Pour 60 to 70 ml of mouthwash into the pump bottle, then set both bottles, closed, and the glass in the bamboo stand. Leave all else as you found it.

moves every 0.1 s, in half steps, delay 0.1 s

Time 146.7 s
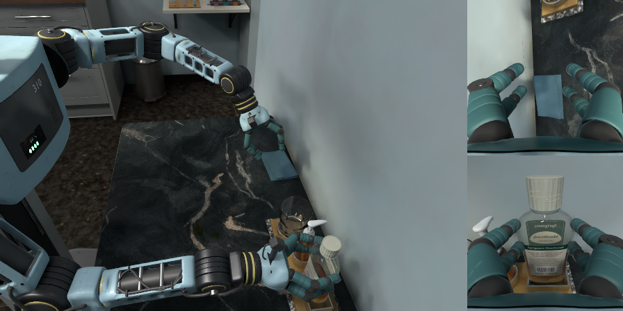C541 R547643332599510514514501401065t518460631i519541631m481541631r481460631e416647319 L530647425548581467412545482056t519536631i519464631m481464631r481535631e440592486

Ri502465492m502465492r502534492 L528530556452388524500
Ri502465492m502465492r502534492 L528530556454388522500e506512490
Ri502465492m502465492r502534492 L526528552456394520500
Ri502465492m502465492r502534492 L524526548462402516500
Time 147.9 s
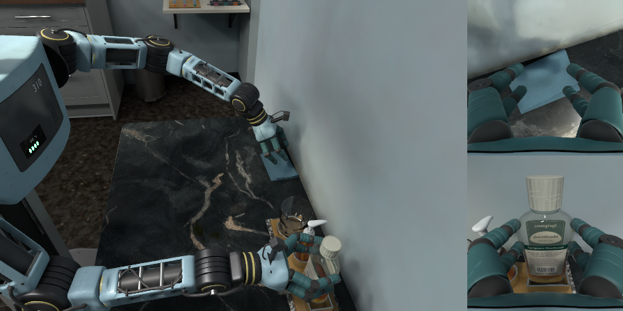C541 R547644332599510514514500401065t518460631i519541631m481541631r481460631e416647319 L541664442556582489482500402055t519536631i519464631m481464631r481535631e443601481

Ri502465492m502465492r502534492
Ri502465492m502465492r502534492
Ri502465492m502465492r502534492
Ri502465492m502465492r502534492 L498498498
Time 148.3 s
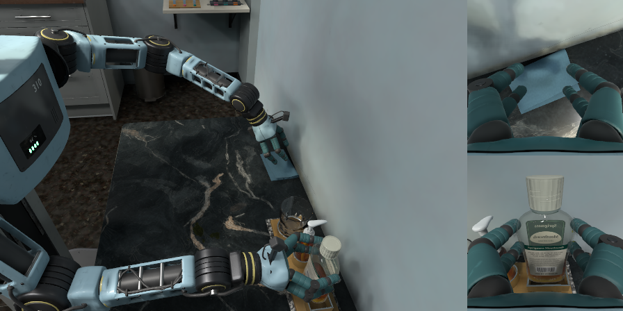C541 R547644332599510514514500401065t518460631i519541631m481541631r481460631e416647319 L541664442556582489482500402055t519536631i519464631m481464631r481535631e443601481

R498496498i502465492m502465492r502534492 L498498496
Ri502465492m502465492r502534492
Ri502465492m502465492r502534492
Ri502465492m502465492r502534492
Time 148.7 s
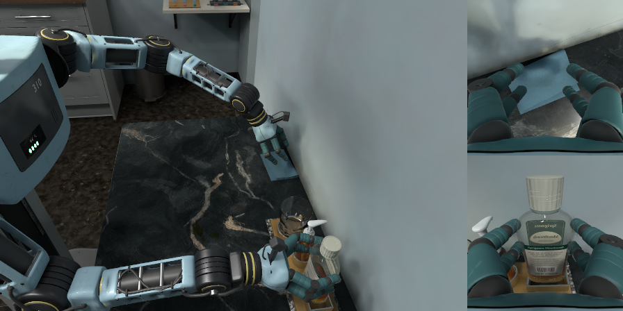C541 R547643332599510514514500401065t518460631i519541631m481541631r481460631e416647319 L541664442556582489482500402055t519536631i519464631m481464631r481535631e443601480

Ri502465492m502465492r502534492
Ri502465492m502465492r502534492
R500500498i502465492m502465492r502534492
R500504496i502465492m502465492r502534492
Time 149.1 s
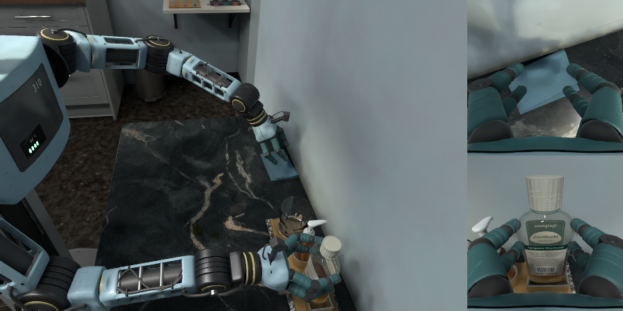C541 R547643332599510514514500401065t518460631i519541631m481541631r481460631e416647319 L541664442556582489482500402055t519536631i519464631m481464631r481535631e443601480

R500506494498498498500i502465492m502465492r502534492
R500508496i502465492m502465492r502534492
R500510498i502465492m502465492r502534492
R498512498i502465492m502465492r502534492
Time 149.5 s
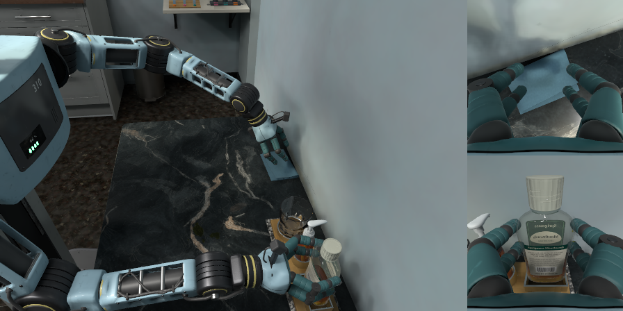C541 R547645331598510514514499401065t518460631i519541631m481541631r481460631e417647318 L541664442556582489482500402055t519536631i519464631m481464631r481535631e443601480

R498512500i502465492m502465492r502534492
R498512500i502465492m502465492r502534492
R498512500i502465492m502465492r502534492
R498512500i502465492m502465492r502534492
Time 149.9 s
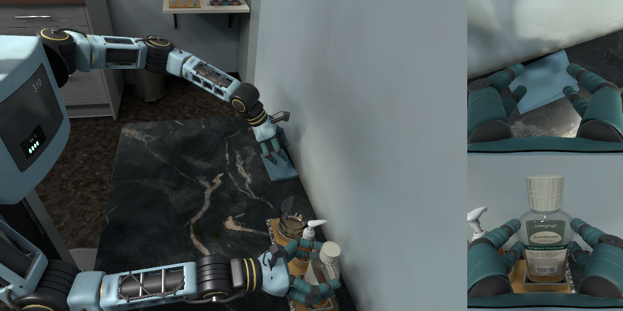C541 R547647331598510514514499401065t518460631i519541631m481541631r481460631e416647317 L541664442556582489482500402055t519536631i519464631m481464631r481535631e443601480

R496512500i502465492m502465492r502534492
R496512500i502465492m502465492r502534492
R498512500i502465492m502465492r502534492
R498510500i502465492m502465492r502534492
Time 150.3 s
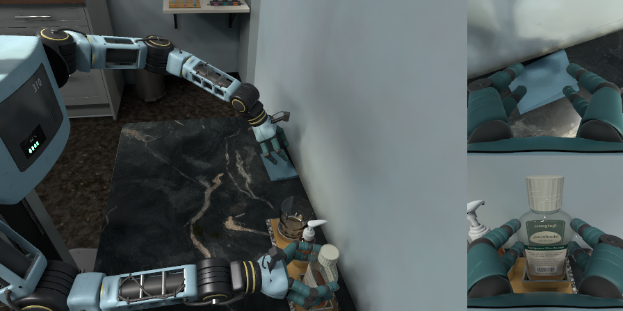C541 R547650331598510514515499401065t518460631i519541631m481541631r481460631e416647317 L541664442556582489482500402055t519536631i519464631m481464631r481535631e443601480

R498510500i502465492m502465492r502534492
R498512498i502465492m502465492r502534492
R498510498i502465492m502465492r502534492
R498508500i502465492m502465492r502534492
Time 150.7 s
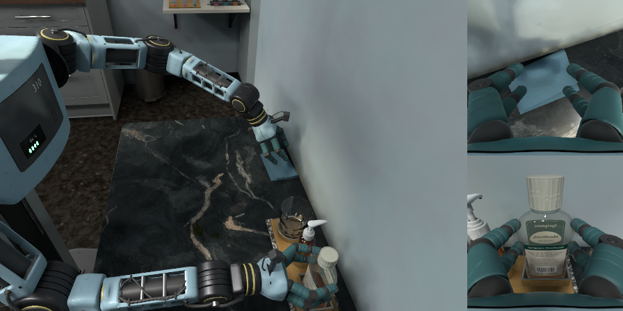C541 R547652331599509514514500401065t518460631i519541631m481541631r481460631e416647316 L541664442556582489482500402055t519536631i519464631m481464631r481535631e443601480

R498498500i502465492m502465492r502534492
Ri502464492m502465492r502534492
Ri502465492m502465492r502534492
Ri502465492m502465492r502534492
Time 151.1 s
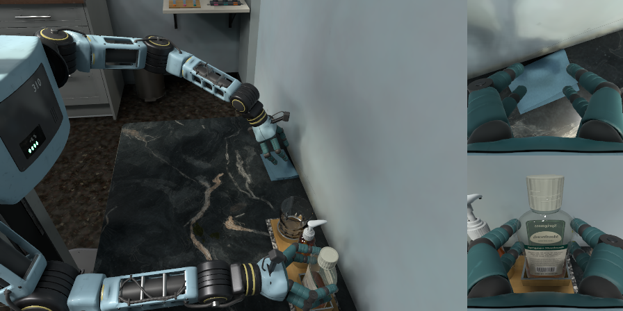C541 R547652331598510514515500401065t519460631i519541631m481541631r481460631e416647316 L541664442556582489482500402055t519536631i519464631m481464631r481535631e443601480

Ri502465492m502465492r502534492
Ri502465492m502465492r502534492
Rt500513499i501478497m501478497r501521497 L498500500500498500500
R496498500t500502500i500496500m500496500r500504500 L502502500500494500500
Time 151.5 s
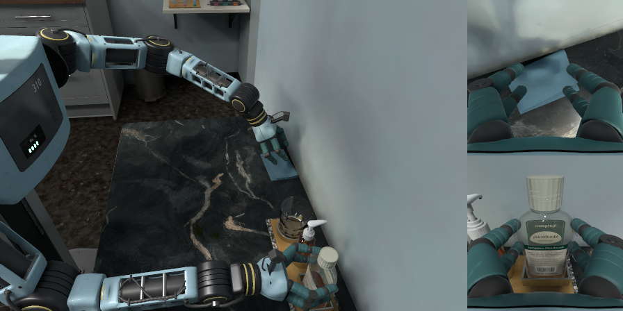C541 R547652331598510514515500401065t519460631i519541631m481541631r481460631e416647316 L541664442556582489482500402055t519536631i519464631m481464631r481535631e443601480

Rt500498500i500502500m500502500r500498500 L504504500500490500500
R494498498t500496500i500504500m500504500r500496500 L504506500500488500500
R490498498t500492500i500507500m500507500r500492500 L504506500500486498500
R480496496t500488500i500511500m500511500r500488500 L504506500500486498500
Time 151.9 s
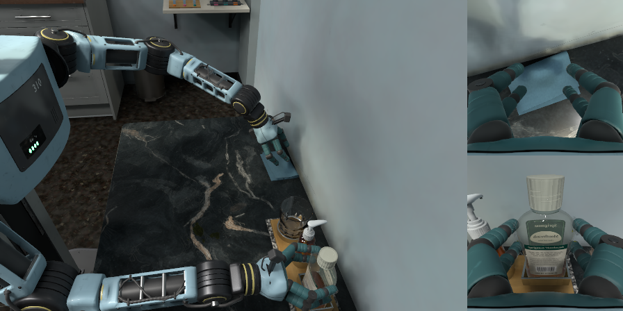C541 R547652331598510514515500401072t519457631i519545631m481545631r481457631e416647316 L542665442556582493488500401055t519536631i519464631m481464631r481535631e443601479

R466492494t500492500i500508500m500507500r500491500 L504506500500486498500
R444486492i500504500r500495500 L504506500500486500500
R424476490 L504508500500486500500
R410460486 L506506500502486500500
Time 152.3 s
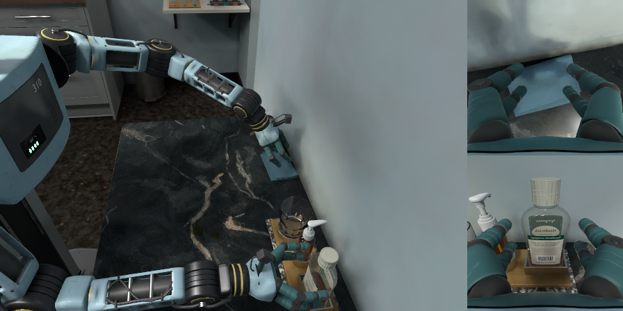C541 R540650330598510514515499401089t519448631i519553631m481552631r481448631e411649316 L543667443557582497496499400055t519536631i519464631m481464631r481535631e444602477

R408450486 L504508500502488498500
R416446486 L502510500500490498500
R432452490 L502514500
R450464494 L500514500
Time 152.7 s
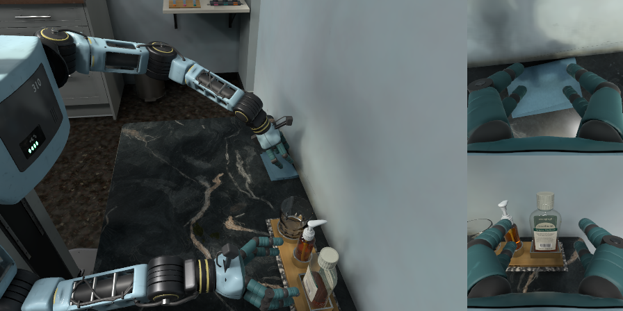C541 R524642328598510514514500401089t519448631i519553631m481552631r481448631e397653316 L544668443558582502503500400055t519536631i519464631m481464631r481535631e446603474

R466476496 L498512500
hold
R492494498
hold
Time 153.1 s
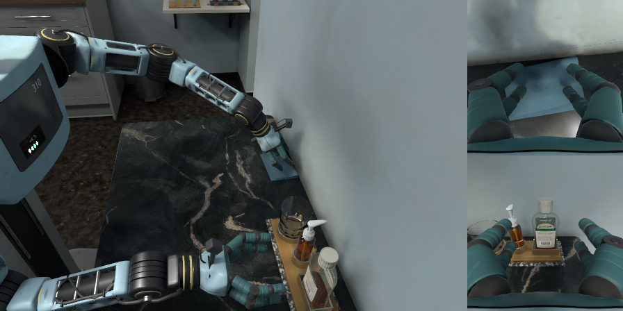C541 R519638327598510514515499401089t519448631i519553631m481552631r481448631e391653316 L545671443558582502504500400055t519536631i519464631m481464631r481535631e446604473

hold
hold
hold
hold
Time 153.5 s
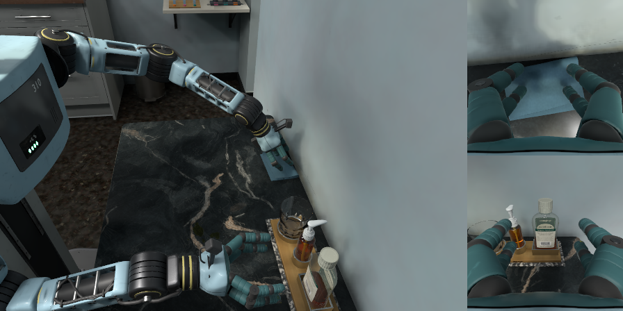C541 R519638327598510514515499401089t519448631i519553631m481552631r481448631e391653316 L545671443558582502504500400055t519536631i519464631m481464631r481535631e446604473

L498500500
hold
L498502500
L498504500
